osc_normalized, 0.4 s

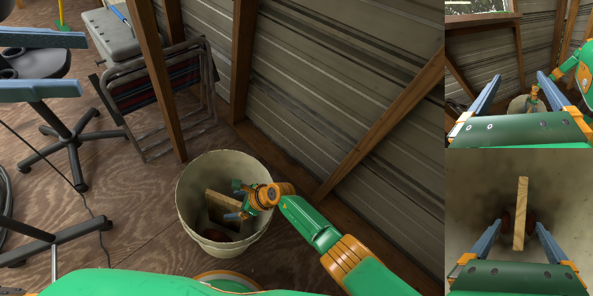R 380 3 278, 15 48 -86, 96 -29 1, 76. L 327 205 813, 35 -92 -18, -93 -35 -3, 80. Camera 124 9 959, 57 6 -82, 11 -99 0

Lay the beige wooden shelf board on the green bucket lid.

[-0.001, 0.005, -0.003, -0.006, 0.004, 0.001, 0.85, 0.000, 0.000, 0.000, 0.000, 0.000, 0.000, -1.00]
